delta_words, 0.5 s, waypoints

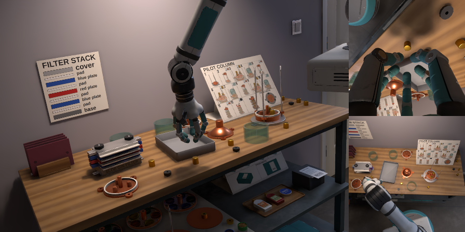R 13 399 1090, 5 97 23, -45 -18 88, 32, tips 0 -24 146, 22 -7 146, 14 19 147, -14 19 146, -22 -7 147. Base. Camera 515, -3 28 96, 99 12 0

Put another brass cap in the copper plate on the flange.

R right 3 down 94 away 21 cw 1 tipleft 1t500500500i500500500m499499499r501499500l500500500 B500500500
